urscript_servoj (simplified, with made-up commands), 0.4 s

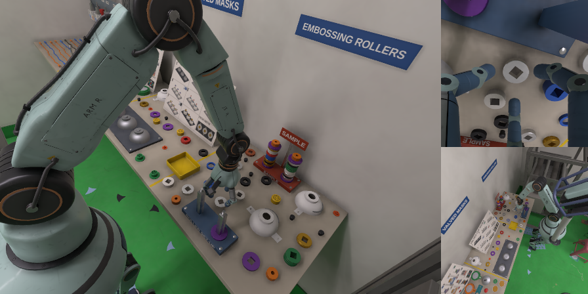R joints 14 30 119 4 24 -95, 396 -105 62, 0 0 -100, 21 98 0, 56, tips 0 -36 147, 31 18 147, -31 18 147. Torso joints 288. Base. Camera 24 -400 678, 57 51 -65, 73 -67 11
servoj([0.2447, 0.5195, 2.0786, 0.0666, 0.4258, -1.6585])
rq_move(154)
set_thumb([0.000, -0.036, 0.147])
set_index([0.031, 0.018, 0.147])
set_middle([-0.031, 0.018, 0.147])
set_torso([0.288])
set_base([0.000, 0.000, 0.0000])

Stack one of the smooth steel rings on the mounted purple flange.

servoj([0.2415, 0.5675, 2.0835, 0.0733, 0.3629, -1.6669])
